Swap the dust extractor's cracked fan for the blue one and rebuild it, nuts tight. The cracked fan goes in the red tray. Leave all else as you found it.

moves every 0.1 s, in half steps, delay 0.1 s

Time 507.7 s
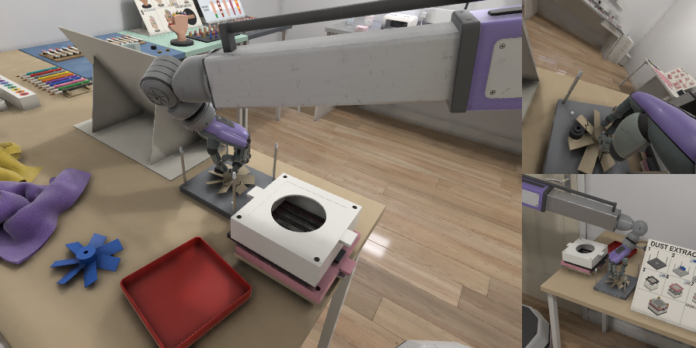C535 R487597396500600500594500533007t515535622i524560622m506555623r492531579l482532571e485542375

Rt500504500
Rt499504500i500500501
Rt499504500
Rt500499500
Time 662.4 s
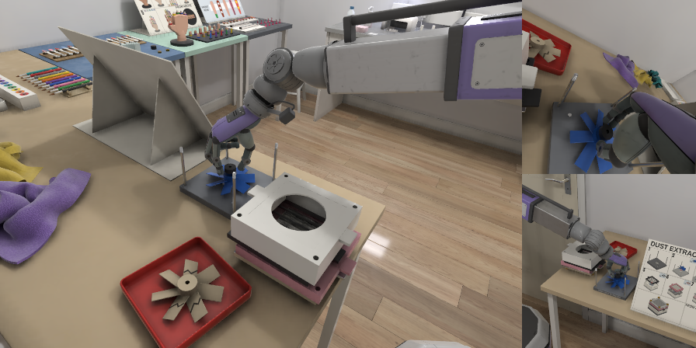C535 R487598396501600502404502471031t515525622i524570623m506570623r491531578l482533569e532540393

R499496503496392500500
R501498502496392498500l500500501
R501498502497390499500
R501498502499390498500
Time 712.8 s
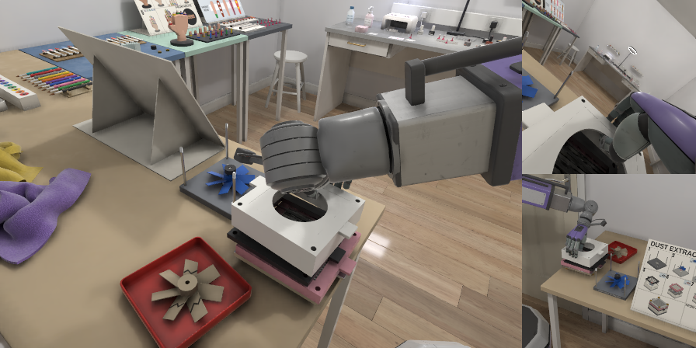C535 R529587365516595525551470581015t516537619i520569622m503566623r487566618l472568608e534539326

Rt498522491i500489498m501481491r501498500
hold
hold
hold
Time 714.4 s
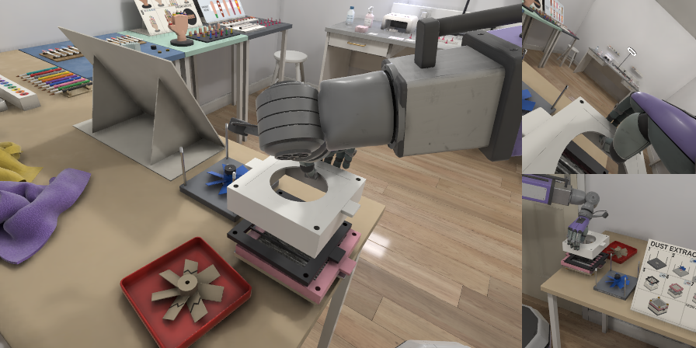C535 R526575366515596525551471581016t515536620i521568622m505565623r488566619l472568608e532529327

R431476526
R423488528
R423492528501498502500
R431494526501494502500
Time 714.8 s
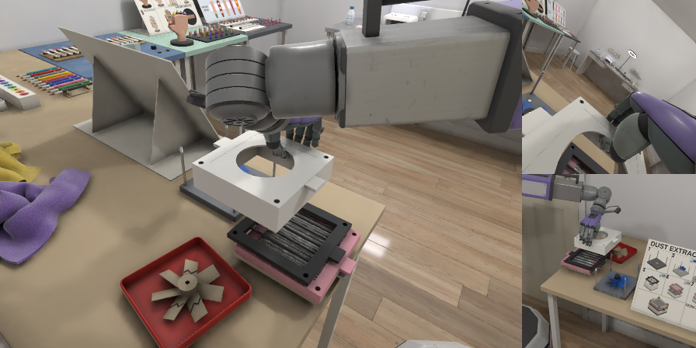C535 R511569371516596525552471581016t515536620i521568622m505565623r488566619l472568608e517525332

R443496521499488503500
R462496514499480503500
R477496509499474503500
R490496504500468500500
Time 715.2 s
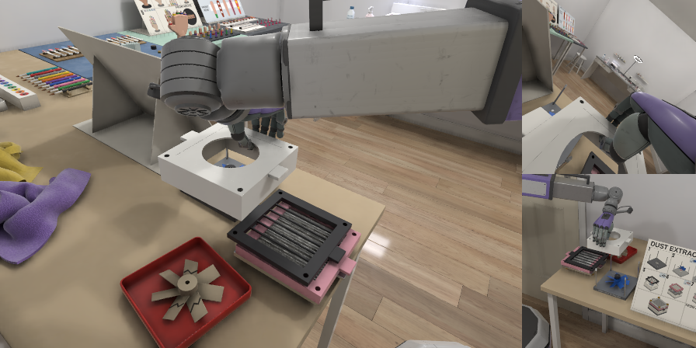C535 R498569376513596526545471584016t515536620i521568622m505565623r488566619l472568608e507525334

R497496502500466500500
R498496501499464503500
R497496502499464503500t500522491i500491498
R498496504499464503500
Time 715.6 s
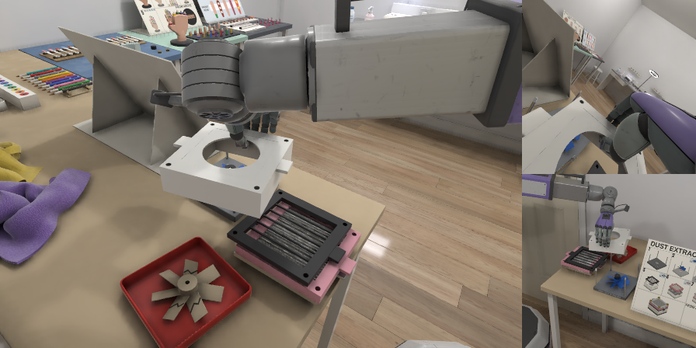C535 R496568376507596529523471593016t515536620i521568622m505565623r488566619l472568608e514525332

R499498503498466501500
R499498503500466500500
R497496502501464502500
R498496504499464503500
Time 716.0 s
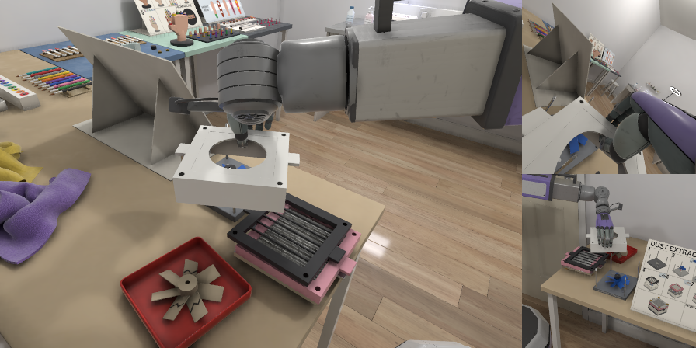C535 R494568377500596529499471596016t515536620i521568622m506565623r488566619l472568608e523524333

R498496504498466501500
R498496504498466501500
R496496505498464501500
R496496505498464501500
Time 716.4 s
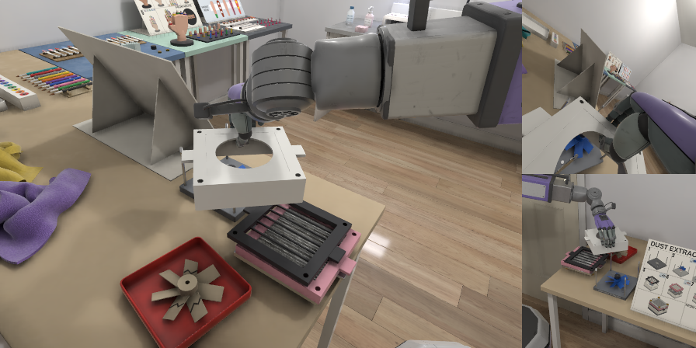C535 R493568377492596528474470592016t515536620i521568622m506565623r488566619l472568608e532524335

R498496504498466501500
R498498504499466503500
R498498504498466501500
R496498505498464501500
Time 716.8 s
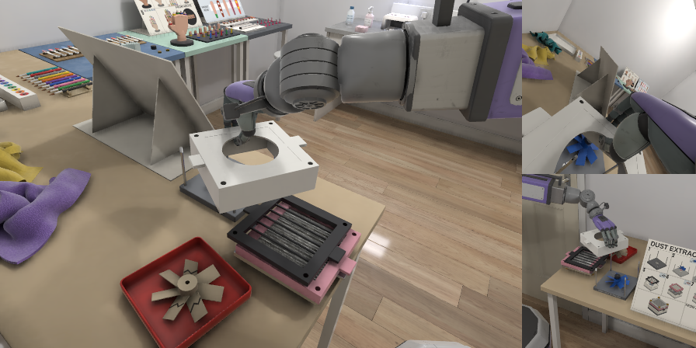C535 R491568378484596525452470582016t515536620i521568622m506565623r488566619l472568608e540524339

R497496507498466501500t501523491i500492498m499480490r500496499
R497496507498466501500
R496498505498464501500
R496498505498464501500
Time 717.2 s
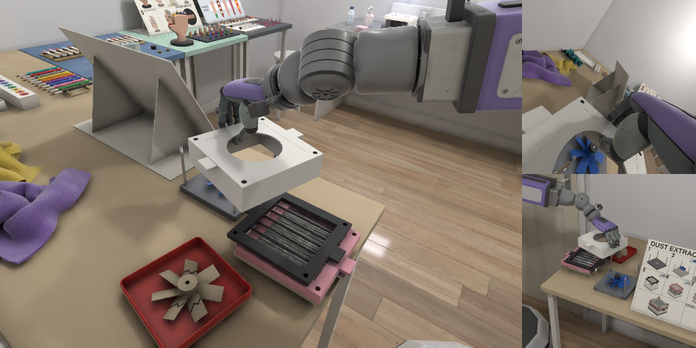C535 R489568379478596519430471565016t516536620i521568622m502565623r488565619l472568608e546524347

R496496505500466500500
R496496505500466500500
R496498505497466499500
R496498505497464499500
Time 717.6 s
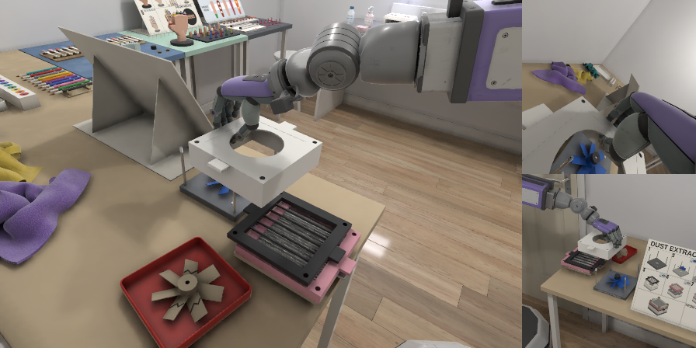C535 R488568379474595514416470545016t516536621i521568622m502564622r488565618l472568608e549524355

R496496505498464501500
R494496506498466501500
R494498506497464499500t499523490i500491498m503480490
R493498504497464499500
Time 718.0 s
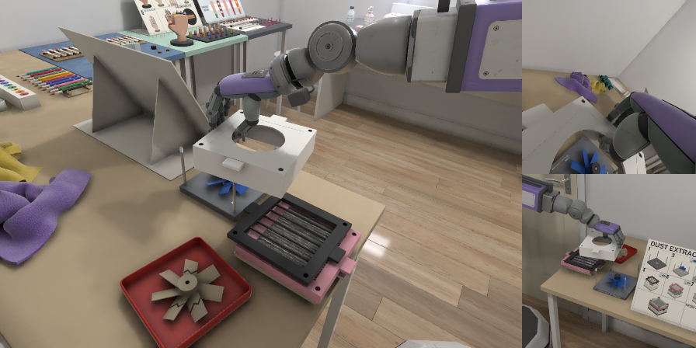C535 R486568380471595508408470525016t516536621i521568622m502564622r488565618l472568608e549524362

R495496503498464501500
R495496503498464501500
R493496504497464499500
R493498504499466498500
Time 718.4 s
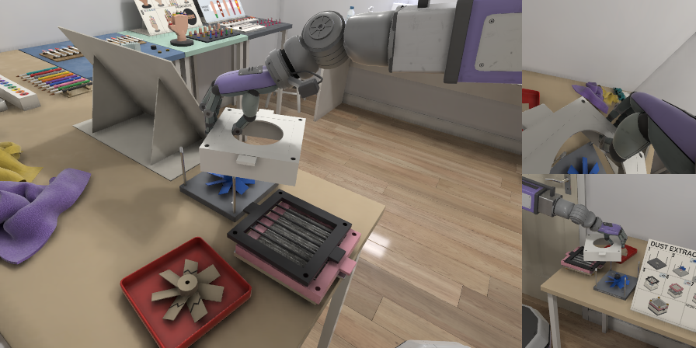C535 R484568381470595499405470497016t516536620i521568622m501564622r488565618l472568608e546524374

R495498503499468498500
R498496504497480499500
R501496502498492501500
R502496499500498500500
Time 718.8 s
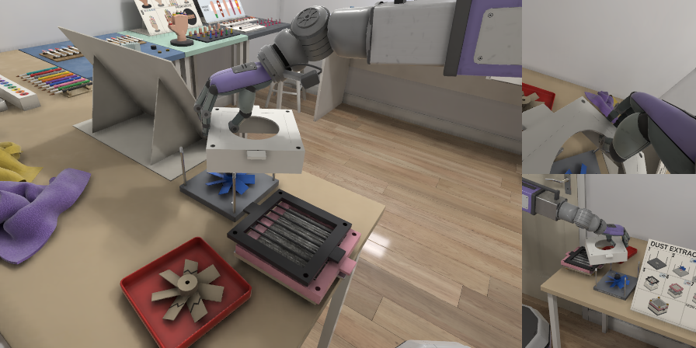C535 R483568381471595493407470480016t516536620i521568622m501564622r488565618l472568608e543524380

Rt499523490m504479489
hold
R503498501499498498500
R499496503499486498500m500480490r500496499
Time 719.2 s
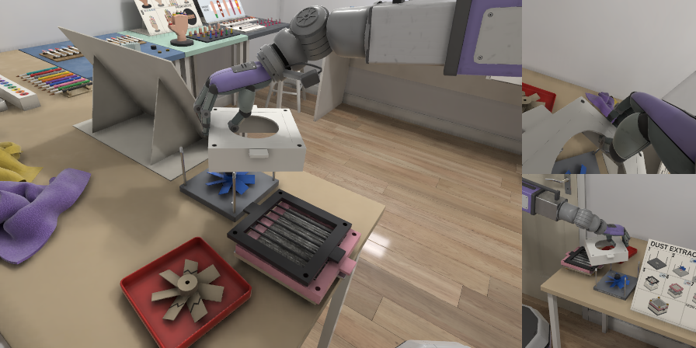C535 R483568381471595493407470479016t516535621i521568622m505565623r488565619l472568608e543524381

R496496505502472499500
R494496506500466500500
R493498504499466498500
R493498504499466498500
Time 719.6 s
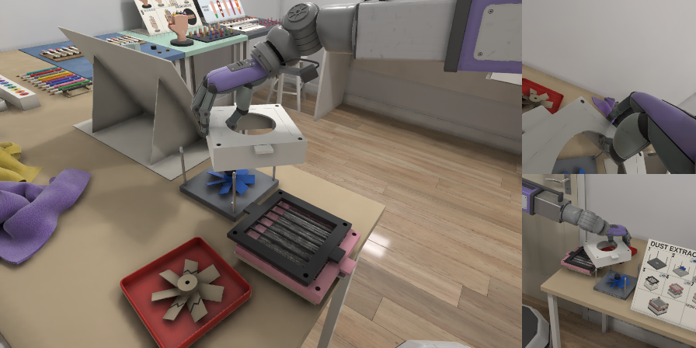C535 R482568381473595488412470464016t516536620i521568622m504565623r487565619l472568608e539524387

R493496504500466500500
R494496506500464500500
R494496506499464498500
R493496504499466498500
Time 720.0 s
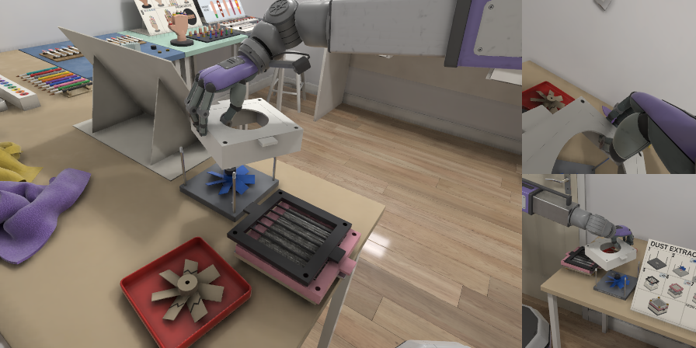C535 R480568382477596482424470443016t516536620i521568622m504565623r487565619l472568608e531524396

R493496504500466500500
R493496504500466500500
R493498504499468498500
R495500503501474497500
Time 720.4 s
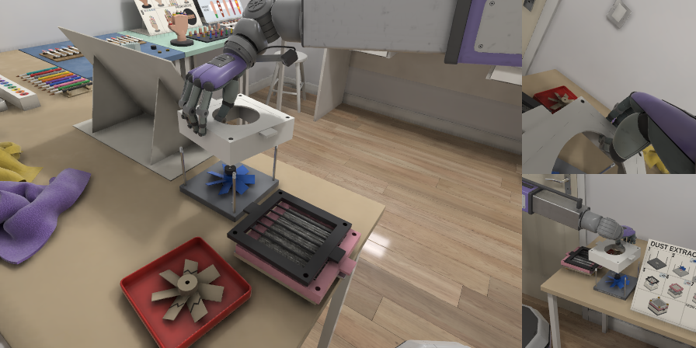C535 R478567383483595475443470423016t516536620i521568622m504565623r487565619l472568608e519525405

R497502502502482499500
R498502501500490500500
R502500499500494500500m501479489
R502498499
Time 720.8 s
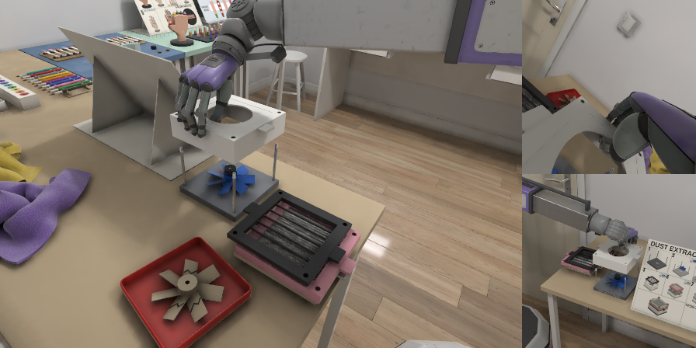C535 R477568383486596474452470417016t516536621i521568622m504565623r487565619l472568608e515525407

hold
R503498501
hold
hold
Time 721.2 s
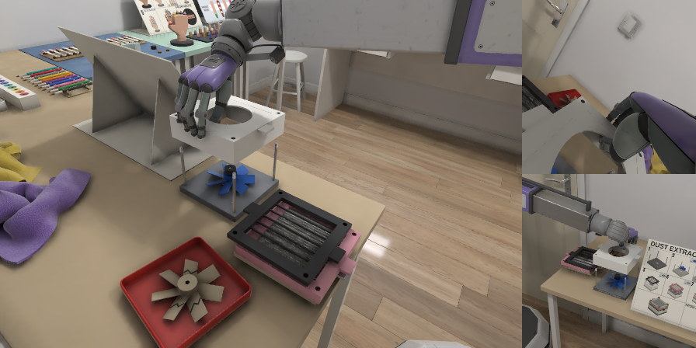C535 R477569383486596474453470417016t516535621i521568622m503565622r487565619l472568608e514526407

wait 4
R503494498
hold
hold
hold
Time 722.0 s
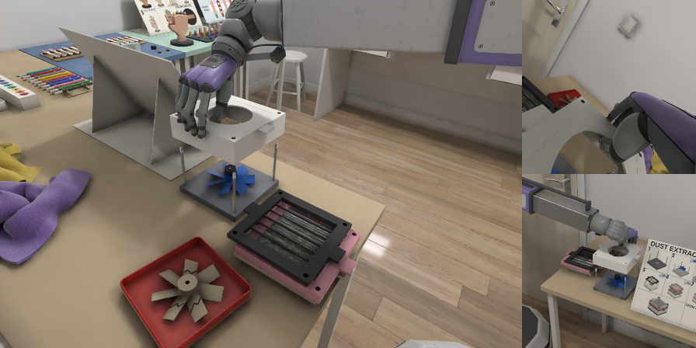C535 R478569383486596474453470417016t516535621i521568622m503565622r487565619l472568608e515525406

R503506501502500499500
R503514501503500501500
R503522501504500500500
R503524501
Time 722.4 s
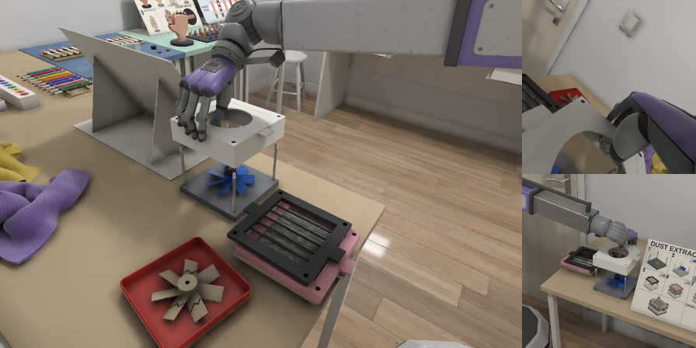C535 R478571383486596474453471417016t516535621i521568622m503565622r487565619l472568608e515527406

R503522501t498523489r501496498
R503518501
R503512501
R503506501
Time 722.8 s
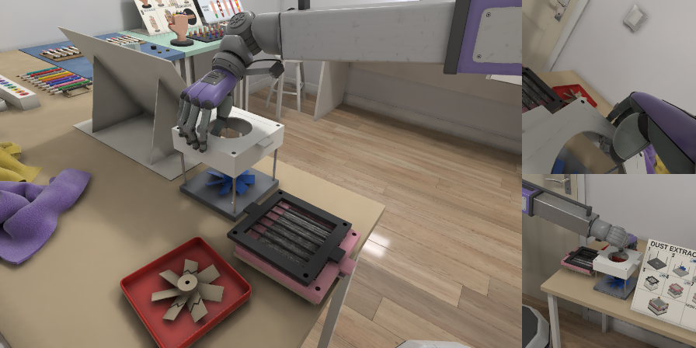C535 R478576383487596475453472416016t515535620i521568622m503564622r488565618l472568608e514531406

hold
hold
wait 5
R502498499
R503500498500498500500
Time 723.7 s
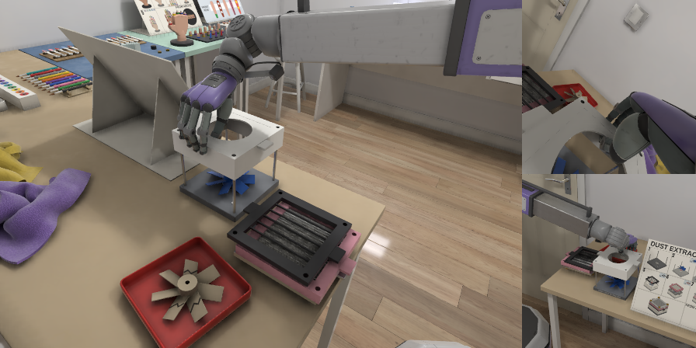C535 R478577383487596475453472416016t515535620i521568622m503564622r488565618l472568608e514532406

R503502498
R502506499
R503506501
R503504501
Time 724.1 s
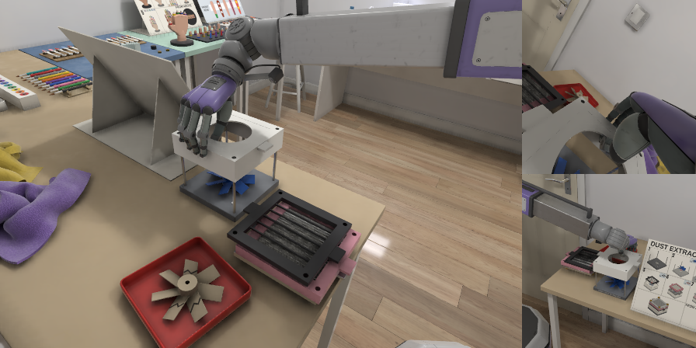C535 R477579383487596475454472416016t515536620i521568622m503564622r488565618l472568608e514533406

hold
hold
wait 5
R503502501
R503508501499500498500
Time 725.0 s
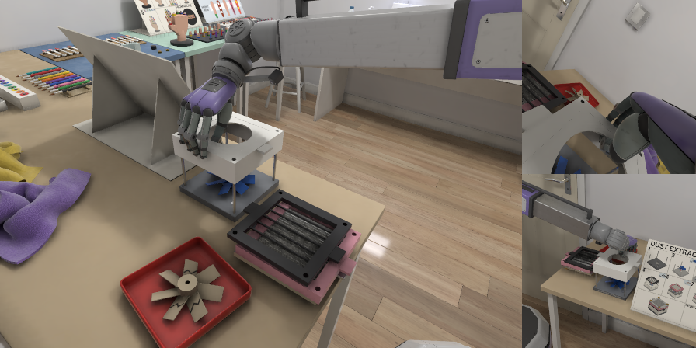C535 R478579383487596475454472416016t515535620i521568622m503564622r488565618l472568608e514534406

R502520499
R502532499500502500500
R503542501
R503546501
